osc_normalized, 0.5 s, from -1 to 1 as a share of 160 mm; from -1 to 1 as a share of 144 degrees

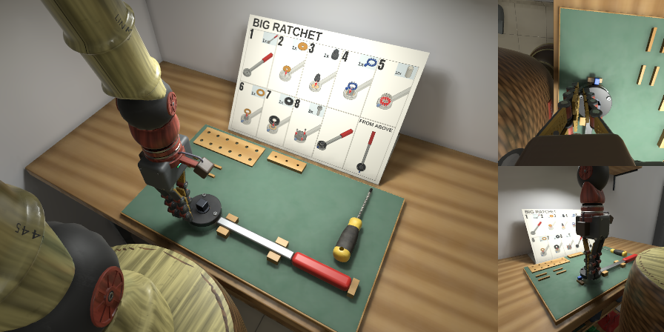R 295 99 65, -1 0 -100, 100 9 -1, 7. Camera 18 -244 654, 56 35 -75, 47 -88 -6

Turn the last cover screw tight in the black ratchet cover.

[0.004, -0.003, 0.000, 0.001, 0.000, -0.054, 0.66]
